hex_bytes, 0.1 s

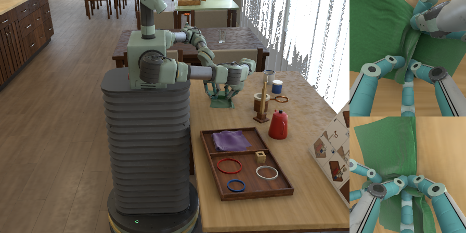R 287 865 1852, -33 88 34, 60 48 -64, 1, tips 0 -7 149, 6 2 148, -12 5 147. L 212 865 1853, 22 96 -19, 71 -29 -64, 3, tips 0 6 148, 13 -5 148, -7 -4 148. Base. Camera 883, -1 47 88, 100 2 0

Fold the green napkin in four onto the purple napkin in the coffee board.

8097D67A0800800800F6580082F7E67CA7E17CE8377DF7D17FE8177A0800800800FFF800800800800800800800800800800800800
